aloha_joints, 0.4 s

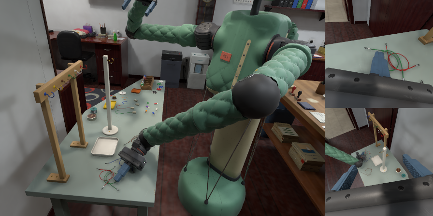R joints 63 73 -15 141 -94 90 33, 530 -336 1388, 75 25 -62, 41 -90 13, 110. L joints 91 11 -133 97 -160 81 133, 849 -5 814, 88 20 -42, 22 -98 0, 0. Torso joints 711. Camera 1122 489 1461, -61 -62 -50, -74 67 7
[1.594, 0.193, -2.325, 1.697, -2.793, 1.406, 2.323, 0.00, 1.102, 1.282, -0.266, 2.465, -1.636, 1.565, 0.584, 1.00, 0.711]

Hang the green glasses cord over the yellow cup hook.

[1.637, 0.162, -2.283, 1.701, -2.696, 1.405, 2.284, 0.00, 1.111, 1.282, -0.265, 2.464, -1.629, 1.570, 0.585, 1.00, 0.709]
